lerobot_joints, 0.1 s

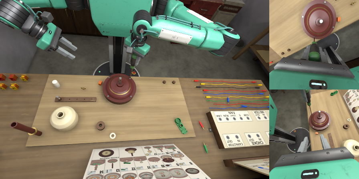R joints 79 76 -63 130 -57 69 -38, 413 -216 260, 0 67 -74, 100 1 1, 44. L joints 98 31 -83 127 102 -94 -123, 401 71 211, 0 -1 -100, -63 -78 0, 29. Torso joints 576. Base. Camera 848 -26 694, -49 16 -86, 6 99 15
{"right_j1.pos": 79.1, "right_j2.pos": 76.1, "right_j3.pos": -63.2, "right_j4.pos": 129.8, "right_j5.pos": -56.9, "right_j6.pos": 69.4, "right_j7.pos": -37.9, "right_grip.pos": 40, "left_j1.pos": 97.9, "left_j2.pos": 31.5, "left_j3.pos": -83.1, "left_j4.pos": 126.9, "left_j5.pos": 101.6, "left_j6.pos": -94.3, "left_j7.pos": -122.6, "left_grip.pos": 26, "t1.pos": 575.7, "forward.pos": 0.0, "left.pos": 0.0, "turn_left.pos": 0.0}

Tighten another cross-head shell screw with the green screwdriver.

{"right_j1.pos": 79.1, "right_j2.pos": 76.1, "right_j3.pos": -63.2, "right_j4.pos": 129.9, "right_j5.pos": -56.9, "right_j6.pos": 69.5, "right_j7.pos": -37.8, "right_grip.pos": 40, "left_j1.pos": 99.4, "left_j2.pos": 31.3, "left_j3.pos": -84.0, "left_j4.pos": 126.9, "left_j5.pos": 102.5, "left_j6.pos": -93.6, "left_j7.pos": -103.9, "left_grip.pos": 0, "t1.pos": 575.6, "forward.pos": 0.0, "left.pos": 0.0, "turn_left.pos": 0.0}
